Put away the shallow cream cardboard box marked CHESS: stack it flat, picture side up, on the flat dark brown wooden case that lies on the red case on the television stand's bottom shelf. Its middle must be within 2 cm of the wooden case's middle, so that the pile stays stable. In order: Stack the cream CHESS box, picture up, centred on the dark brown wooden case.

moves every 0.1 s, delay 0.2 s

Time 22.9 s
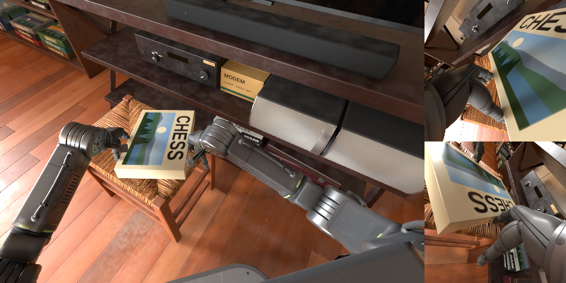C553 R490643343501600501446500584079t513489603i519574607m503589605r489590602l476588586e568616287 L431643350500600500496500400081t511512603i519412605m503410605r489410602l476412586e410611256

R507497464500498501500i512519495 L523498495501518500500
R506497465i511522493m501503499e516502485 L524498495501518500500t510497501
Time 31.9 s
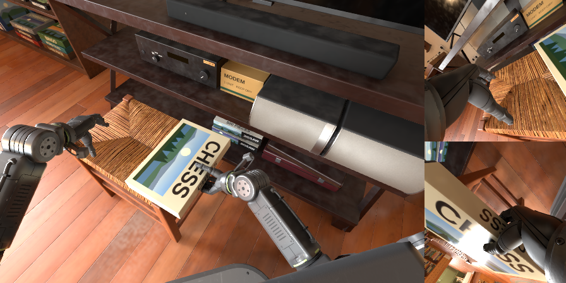C553 R490653338414504552503600498039t512511605i517565605m503561606r490561602l477562592e563628250 L418626349504597523486523404081t513511603i518415605m503410605r489410602l476412586e399607246

R502492498503500502500t503533490i500485497m500492498l500498500
R504486497506500504500t503533489i499483496m500489497r500494498
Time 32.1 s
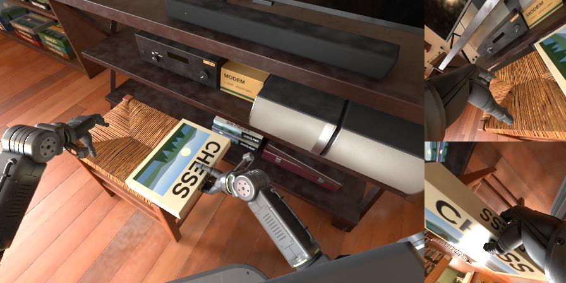C553 R490653338414503552503600499035t513514604i518562605m503562605r489562603l477562592e563628250 L418626349504597523486523404081t513511603i518415605m503410605r489410602l476412586e399607246

R507480496508500505500i499482495
R512475492509501506500t502532489l501497500e509497481
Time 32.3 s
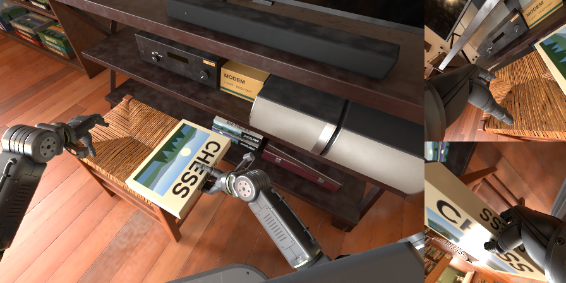C553 R490652337414501552502600501034t514515605i518562605m503562605r489562602l476561592e564627249 L418626349504597523486523404081t513511603i518415605m503410605r489410602l476412586e399607246

R518476488510503506500t500532489i500481495r501496499
R529481479507506505500
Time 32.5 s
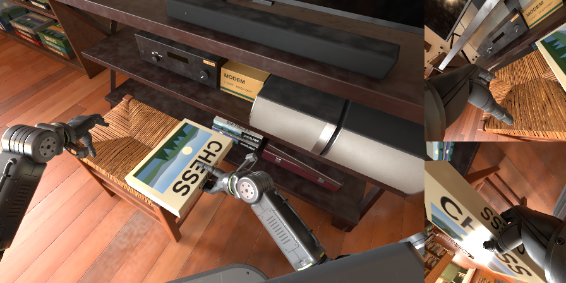C553 R492648336414497552500600506034t515516605i517563605m503562605r489561602l477560592e566627247 L418626349504597523486523404081t513511603i518415605m503410605r489410602l476412586e399607246

R540489471505509503500
R549494463502512502500
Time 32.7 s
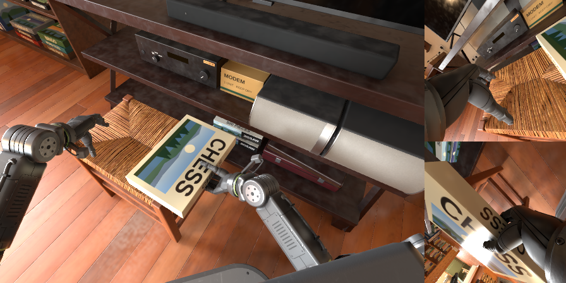C553 R496645334416492554497599510034t515516605i517562605m503562605r489561602l477560592e568626241 L418626349504597523486523404081t513511603i518415605m503410605r489410602l476412586e399607246

R555498460502513501500t499532489m501489497l499498500
R557499458501514501500
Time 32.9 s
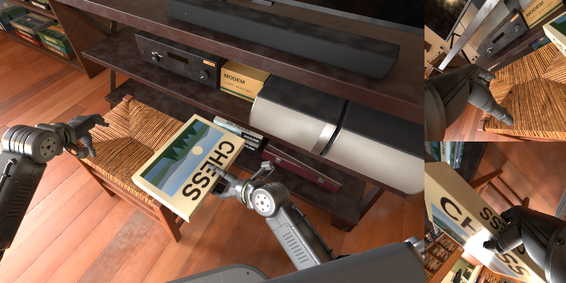C553 R503644329419491558497599511034t515516605i517562605m503562605r490561602l477560592e571624232 L418626349504597523486523404081t513511603i518415605m503410605r489410602l476412586e399607246

R557503458501515501500
R556511459501516501500t498532489l501498500
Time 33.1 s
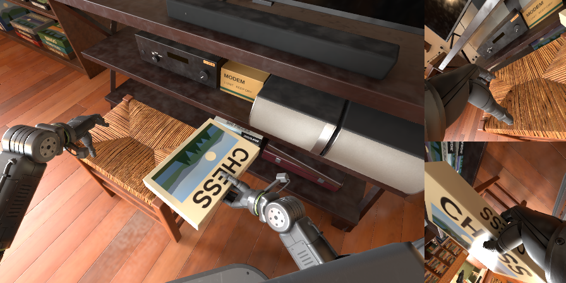C553 R512644322424491564498599512034t515516605i517562605m503562605r490561602l476559592e575620222 L418626349504597523486523404081t513511603i518415605m503410605r489410602l476412586e399607246

R555521461501517501500
R553529463501517501500
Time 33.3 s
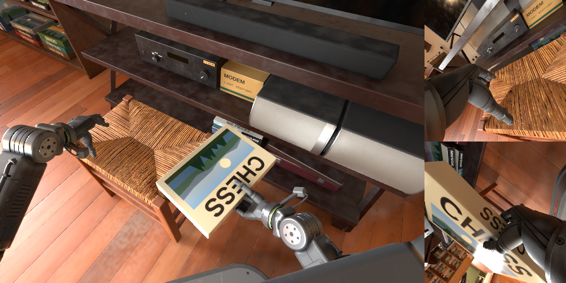C553 R522645316430491571499599512034t515516605i517562605m503562605r490561602l476559592e578614213 L418626349504597523486523404081t513511603i518415605m503410605r489410602l476412586e399607246

R552535465501517501500
R548539468501516501500
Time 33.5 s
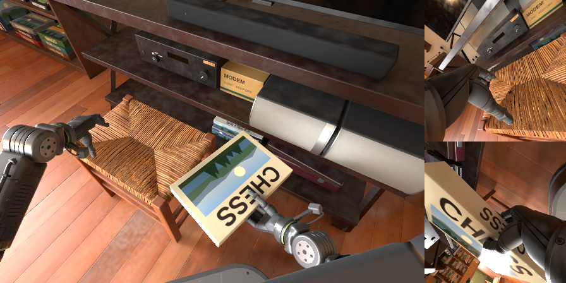C553 R530649310437491577500599512034t514515605i517562605m503562605r490561602l477560592e581608206 L418626349504597523486523404081t513511603i518415605m503410605r489410602l476412586e399607246

R542541472501515501500
R530542480501511500500t497532488
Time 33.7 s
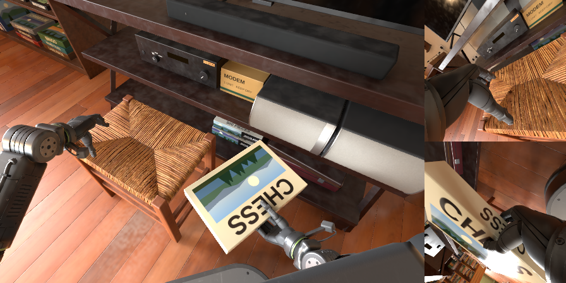C553 R539655305444490582501599512034t514515605i517562605m503562605r490561602l477560592e584603203 L418626349504597523486523404081t513511603i518415605m503410605r489410602l476412586e399607247

R518539488
R508531495
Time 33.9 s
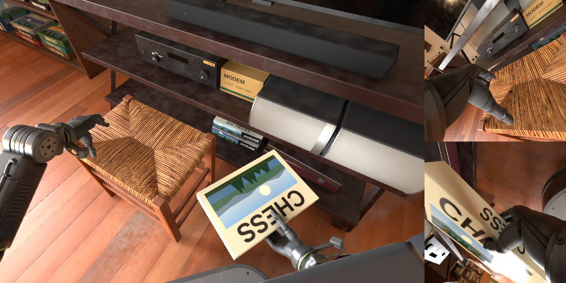C553 R545662301450490586501599512034t514515605i517562605m503562605r490561602l477560592e588601204 L418626349504597523486523404081t513511603i518415605m503410605r489410602l476412586e399607247

R503522498
Rl500499499
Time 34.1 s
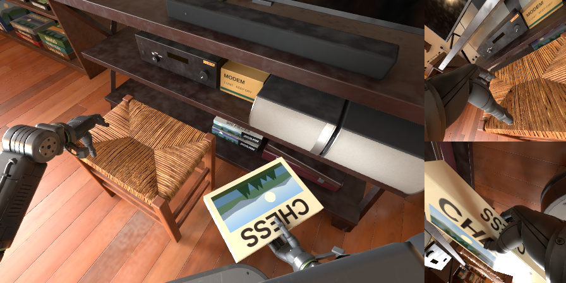C553 R547668300452490587502599513034t513515605i517562605m503562605r490562602l477560592e590602207 L418626349504597523486523404081t513511603i518415605m503410605r489410602l476412586e399607247

R500504500
hold
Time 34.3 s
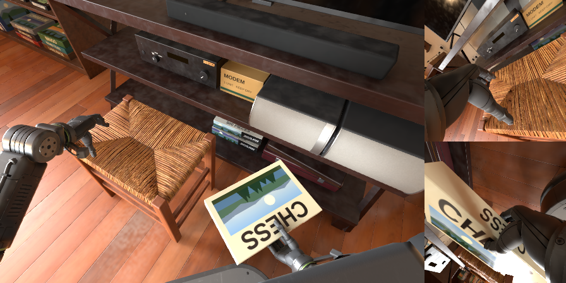C553 R547671300452490587502599512034t512515605i517562605m503562605r490562602l477560592e591603209 L418626349504597523486523404081t513511603i518415605m503410605r489410602l476412586e399607247

hold
hold
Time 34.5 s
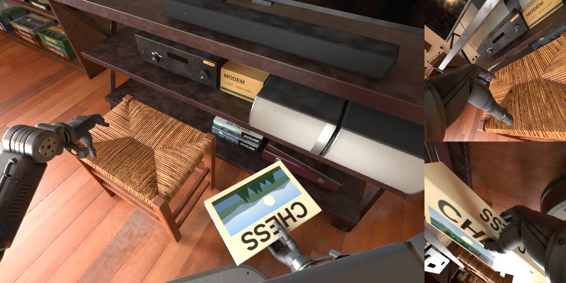C553 R547672300452490587502599512034t512515605i517562605m503562605r490562602l477561591e591603209 L418626349504597523486523404081t513511603i518415605m503410605r489410602l476412586e399607247

hold
hold
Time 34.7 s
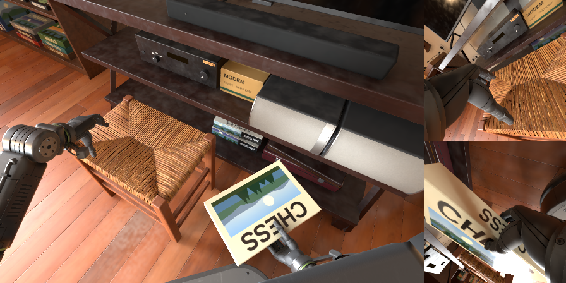C553 R547672300452490587502599512034t512515605i517562605m503562605r490562602l477561591e591603209 L418626349504597523486523404081t513511603i518415605m503410605r489410602l476412586e399607247

R499498500
hold
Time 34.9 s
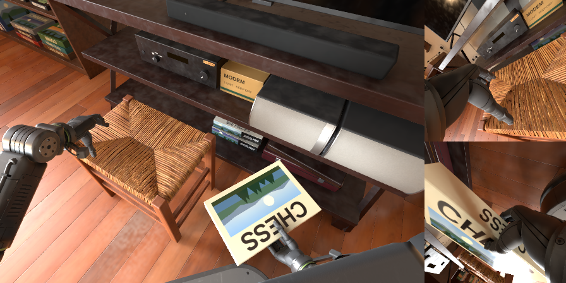C553 R547672300452490587502599512034t512515605i517562605m503562605r490562602l477561591e591603209 L418626349504597523486523404081t513511603i518415605m503410605r489410602l476412586e399607247

hold
hold
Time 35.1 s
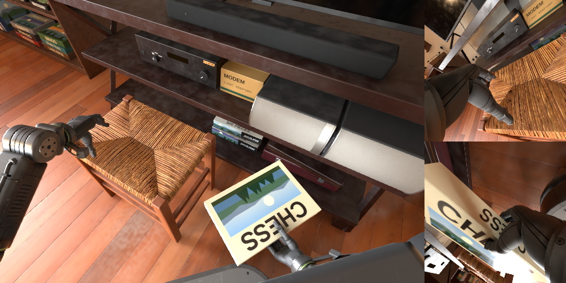C553 R547671300452490587502599512034t512515605i517562605m503562605r490562602l477561591e591603209 L418626349504597523486523404081t513511603i518415605m503410605r489410602l476412586e399607247

R499499500
R499504500e500506500 L500504499e500505500
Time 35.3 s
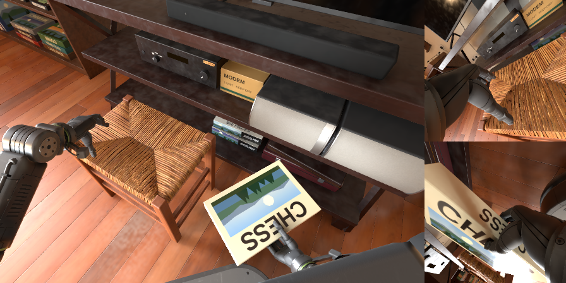C553 R547671300452490587502599512034t512515605i517562605m503562605r490562602l477561591e591603209 L418626349504597523486523404081t513511603i518415605m503410605r489410602l476412586e399607247

R499512500t500532489r500496500l499497500e500513500 L500512499e500513500
R500519500e500520500 L500520499e500521500
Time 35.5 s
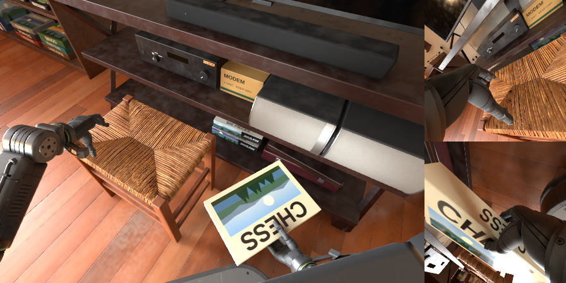C553 R546672300452490587502599512034t512515605i517562605m503562605r490562602l477561591e590604209 L418626349504597523486523404081t513511603i518415605m503410605r489410602l476412586e399607247

R500520500e501522501 L500521499e500522500
R500515500e502517501 L500516499e500518500
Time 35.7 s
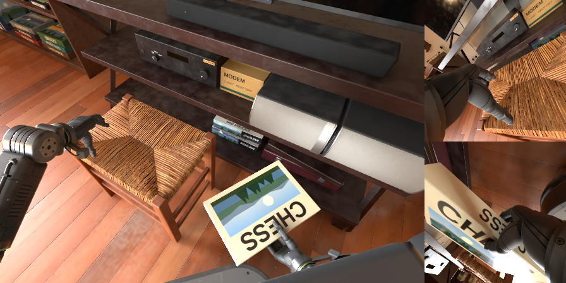C553 R546672300452490587502599512034t512515605i517562605m503562605r489562602l476561591e590604209 L418627349504597523486523404081t513511603i518415605m503410605r489410602l476412586e399608246

Le500510500
R500502500502500501500
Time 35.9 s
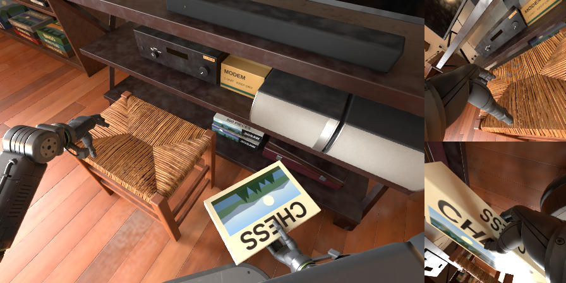C553 R546672300452491587502599512034t512515605i517562605m503562605r489562602l476561591e590604209 L418627349504597523486523404081t513511603i518415605m503410605r489410602l476412586e399608246

R500499500
hold
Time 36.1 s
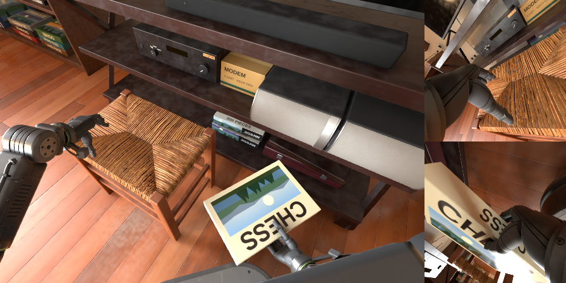C553 R546671300452490587502599512034t512515605i517562605m503562605r489562602l476561591e590604209 L418626349504597523486523404081t513511603i518415605m503410605r489410602l476412586e399608246

hold
hold
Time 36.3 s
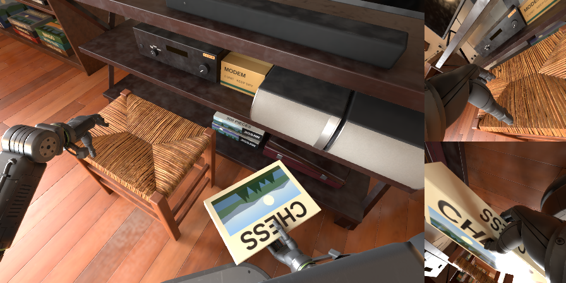C553 R546671300452490587502599513034t512515605i517562605m503562605r489562602l476561591e591604209 L418626349504597523486523404081t513511603i518415605m503410605r489410602l476412586e399608246

hold
Re505499504
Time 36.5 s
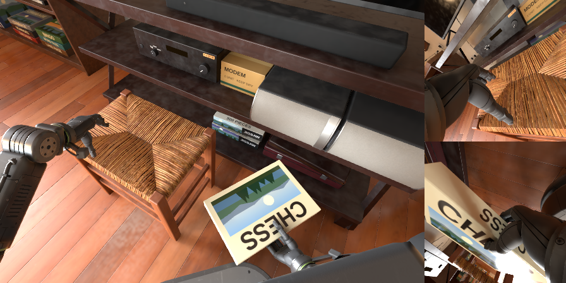C553 R546671300452490587502599513034t512515605i517562605m503562605r489562602l476561591e591604209 L418626349504597523486523404081t513511603i518415605m503410605r489410602l476412586e399608246

Re510498508
Re516497514
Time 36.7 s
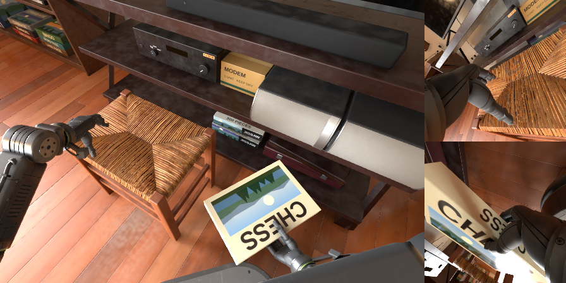C553 R546671300452490587502599513034t512515605i517562605m503562605r489562602l476561591e591604209 L418626349504597523486523404081t513511603i518415605m503410605r489410602l476412586e399608246

Re522495520
R500499501r501495499e523495524
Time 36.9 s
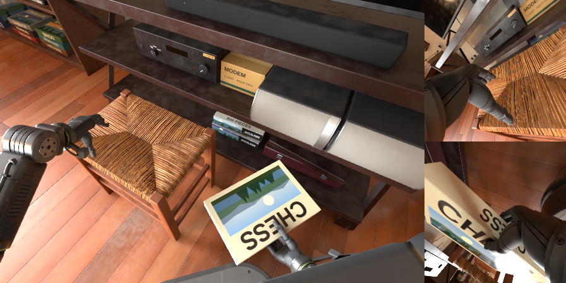C553 R546671300452489587502599513034t512515605i517562605m503562605r489562602l476561591e593603211 L418626349504597523486523404081t513511603i518415605m503410605r489410602l476412586e399608246

R502499504500502501500e516497519
R505500509500504501500e505501510
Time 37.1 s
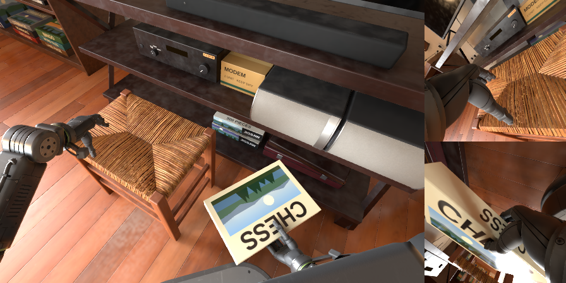C553 R546671300452489587502599513034t512515605i517562605m503562605r489562602l476561591e596602214 L418626349504597523486523404081t513511603i518415605m503410605r489410602l476412586e399608246

R510501516500507501500e492508500
R516503525500511501500e480514494
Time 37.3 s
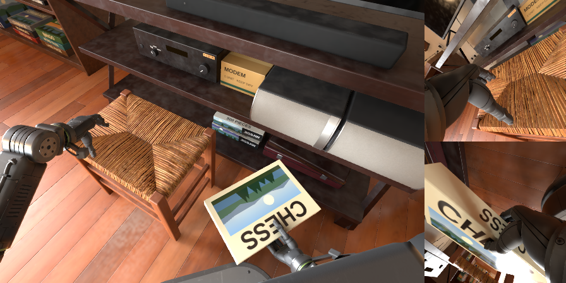C553 R547672301453490588502599512034t512515605i517562605m503562605r490562602l476561591e597602216 L418627349503597523486523404081t513511603i518415605m503410605r489410602l476412586e399608246

R522504535499515502500e478519500
R527505544499519503500e490518518 L500499500
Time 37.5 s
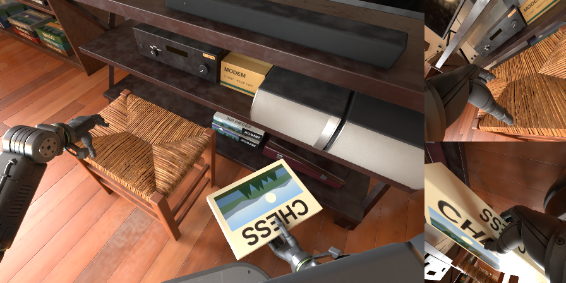C553 R550672305458490590502599512034t512515605i517562605m503562605r490562602l476561591e595604215 L418626349504597523486523404081t513511603i518415605m503410605r489410602l476412586e399608246

R531506550498522503500e501517534
R532506553498524503500e504517543
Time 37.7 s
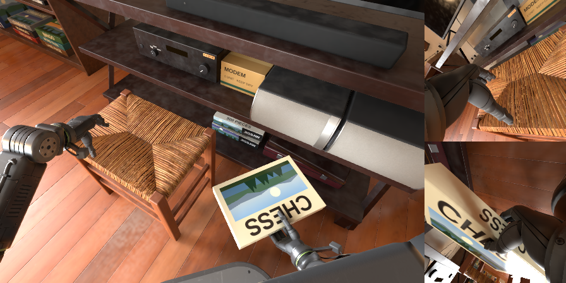C553 R554674311467491594502599511034t512515605i517562605m503562605r490562602l476561591e592607217 L418626349504597523486523404081t513511603i518415605m503410605r489410602l476412586e399608246

R532507553497525502500e500517542
R531507551498525502500e493518540
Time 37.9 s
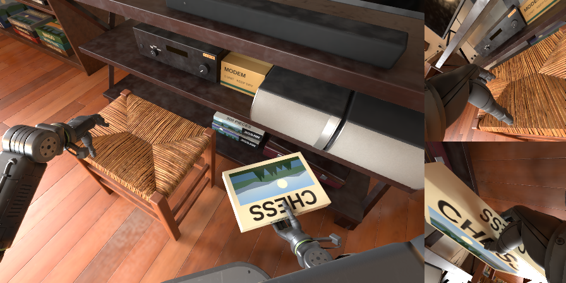C553 R560675320479491597502600509034t512515605i517562605m503562605r490562602l476561591e593610223 L418626349503597523486523404081t513511603i518415605m503410605r489410602l476412586e399608246

R529506548499525502500e486519537
R526506545499525502500e480520534
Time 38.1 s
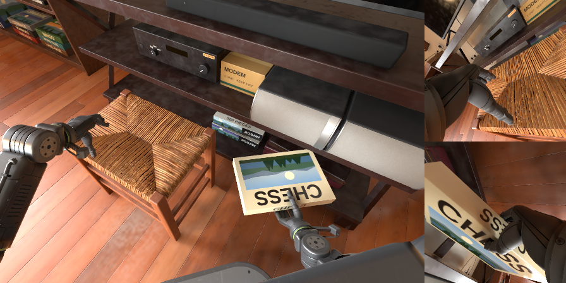C553 R565676329493493600502600507034t512515605i517562605m503562605r490562602l476561591e593613230 L418626349503597523486523404081t513511603i518415605m503410605r489410602l476412586e399608246

R524505542500525501500
R523505540500525501500
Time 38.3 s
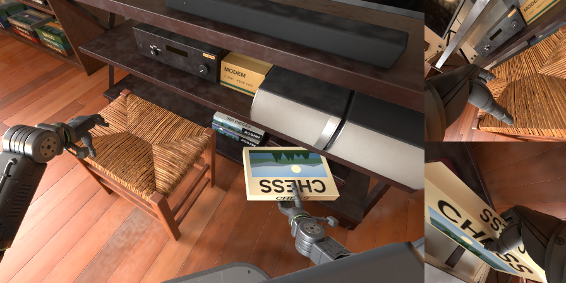C553 R570678336507494600502600506034t512515605i517562605m503562605r490562602l476561591e590616236 L418626349503597523486523404081t513511603i518415605m503410605r489410602l476412586e399608246

R522505538501525500500
R521505538501525500500
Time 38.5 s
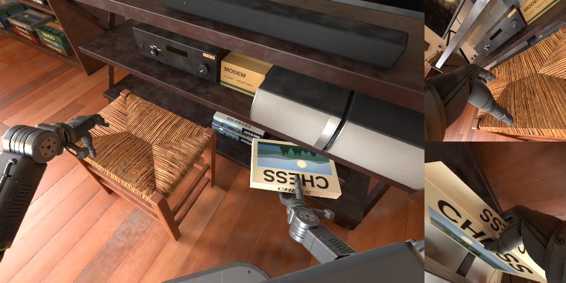C553 R575679343521494598503600505034t512515605i517562605m503562605r490562602l476561591e586619241 L418626349503597523486523404081t513511603i518415605m503410605r489410602l476412586e399608246

R521505537501524500500r500495499l501497500
R521505537501523501500
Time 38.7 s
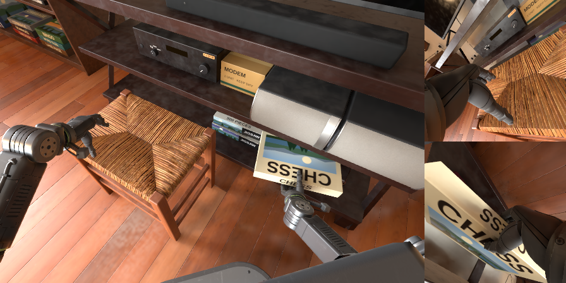C553 R579680349534494594504600505034t512515605i517562605m503562605r490562602l476561591e581622247 L418626349503597523486523404081t513511603i518415605m503410605r489410602l476412586e399608246

R522506536501520501500
R522507535501516501500
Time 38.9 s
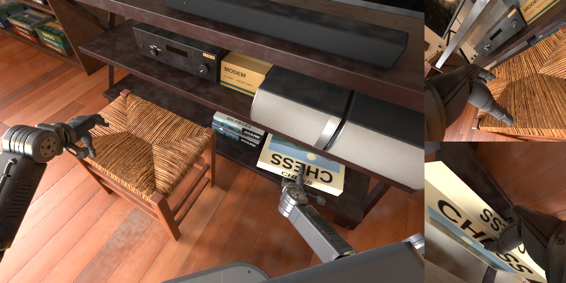C553 R583681355546494589504600504034t512515605i517562605m503562605r489562602l476561592e575624254 L418626349503597523486523404081t513511603i518415605m503410605r489410602l476412586e399608246

R522508533501512500500
R520508529501508500500
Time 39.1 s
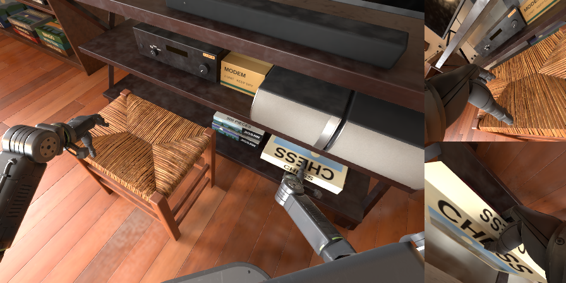C553 R587683361555495583504600504034t512515605i517562605m503562605r489562602l476560592e571625262 L418626349503597523486523404081t513511603i518415605m503410605r489410602l476412586e399608246

R515506521501505500500
R510504514501503500500
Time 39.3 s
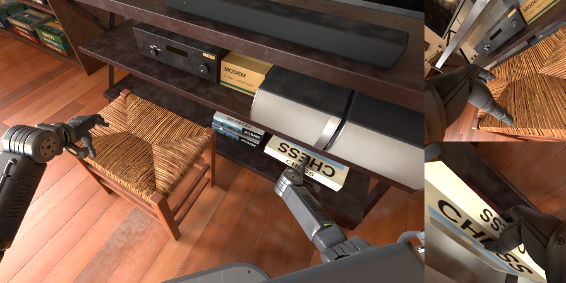C553 R591684366559495580504600503034t512515605i517562605m503562605r489562602l476560592e568623269 L418626349503597523486523404081t513511603i518415605m503410605r489410602l476412586e399608246

hold
R502499503
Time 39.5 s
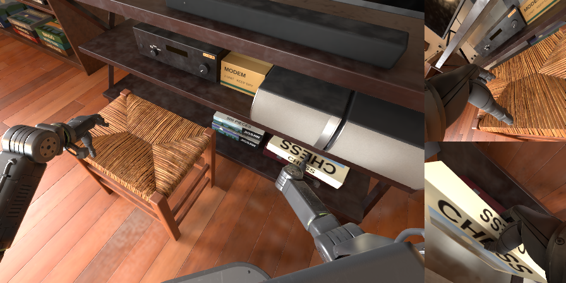C553 R593685368561495579504600503034t512515605i517562605m503562605r489562602l476560592e567622274 L418626349503597523486523404081t513511603i518415605m503410605r489410602l476412586e399608246

hold
hold
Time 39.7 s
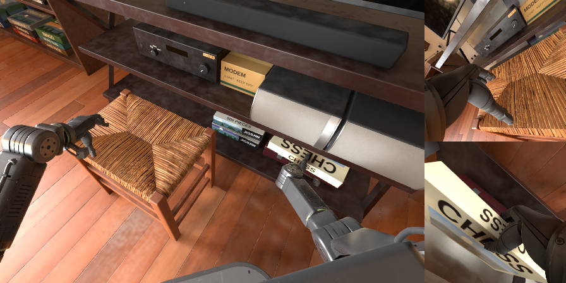C553 R593686369561495579504600503034t512515605i517562605m503562605r489562602l476560592e566622275 L418626349503597523486523404081t513511603i518415605m503410605r489410602l476412586e399608246

Rt501533489l500498500
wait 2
R501497500
hold
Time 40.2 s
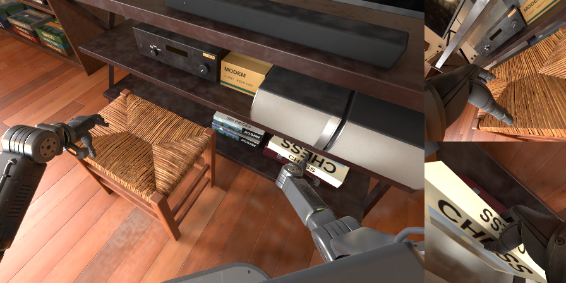C553 R594686369562495579504600503034t512515605i517562605m503562605r489562602l476561592e566622275 L418626349503597523486523404081t513511603i518415605m503410605r489410602l476412586e399608246

hold
hold
R500500499
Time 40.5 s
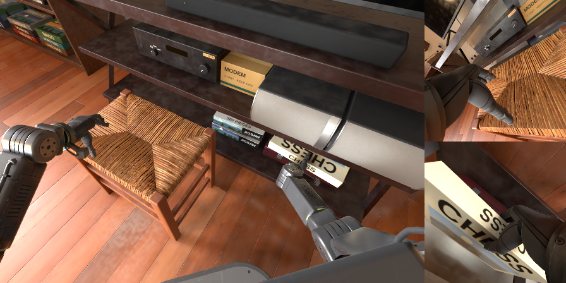C553 R594686369562495579504600503034t512515605i517562605m503562605r489562602l476561592e566622276 L418626349503597523486523404081t513511603i518415605m503410605r489410602l476412586e399608246

R500503499501500500500
R499508500
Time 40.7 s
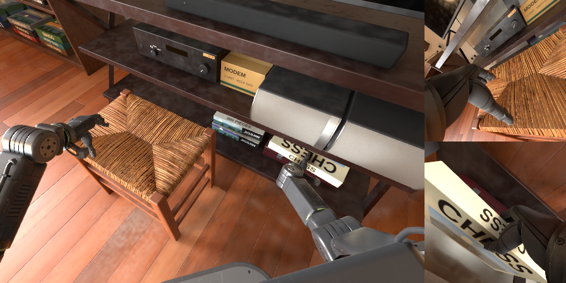C553 R594686369562495579504600503034t512515605i517562605m503562605r489562602l476561592e566622276 L418626349503597523486523404081t513511603i518415605m503410605r489410602l476412586e399608246

R499511500500500501500t500525493i500486497m501492498r500497499
R499511500t500509499i500495500m500497500r500499500l500499500
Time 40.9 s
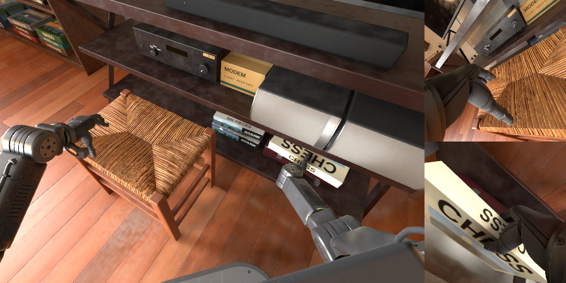C553 R594687369562495579504600503034t512515605i517562605m503562605r489562602l476561592e566622277 L418626349503597523486523404081t513511603i518415605m503410605r489410602l476412586e399608246

R499508500t500499500i500501500m500501500r500501500l500501500
R499505499t500499500m500501500r500501500l500502500
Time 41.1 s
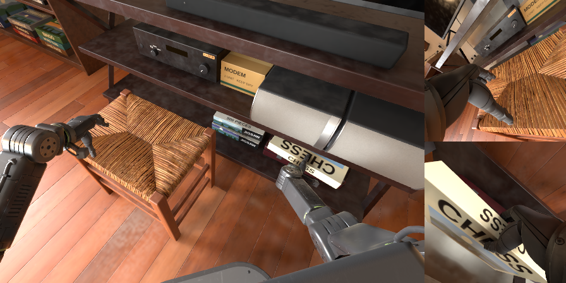C553 R594689370562496579503600503035t512514605i517562605m503562605r489562602l476561592e564621279 L418626349503597523486523404081t513511603i518415605m503410605r489410602l476412586e399608246

Rt500499500i500502500m500502500r500502500l500502500
R500500499t500498500i500502500m500502500r500502500l500502500
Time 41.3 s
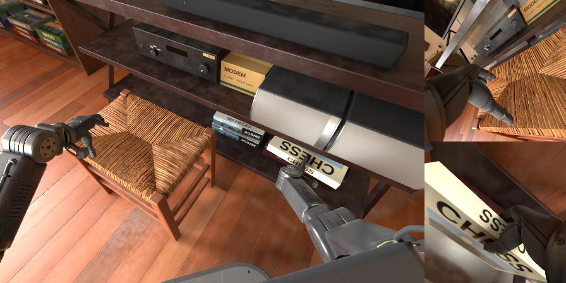C553 R594691370562496579503600503038t512513605i517564605m503564606r489563602l476562592e564620280 L418626349503597523486523404081t513511603i518415605m503410605r489410602l476412586e399608246

Rt500494500i500505500m500505500r500505500l500507500
Rt500491499i500512499m500511499r500509500l499513499
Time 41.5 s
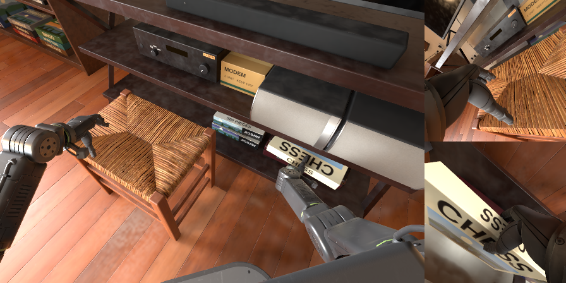C553 R593691370562496579503600503040t512513605i517565605m503566606r489565602l476564592e563620281 L418626349503597523486523404081t513511603i518415605m503410605r489410602l476412586e399608246

R500499499t500491500i500513500m500512500r500511500l501511499
R497500496t501495500i501507500m500506500r500507500l501505500
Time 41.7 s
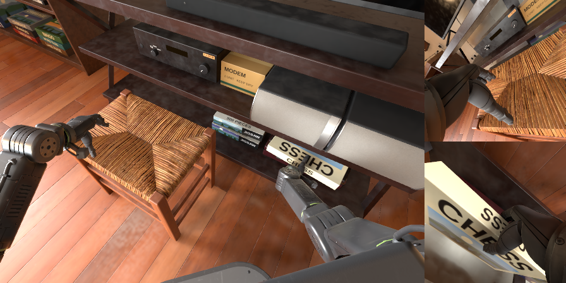C553 R594691370562496579503600503049t512508605i517570605m503570606r489569602l476570592e563620281 L418626349504597523486523404081t513511603i518415605m503410605r489410602l476412586e399608246

R493499491i501500500
R486499482l500499500e505509475
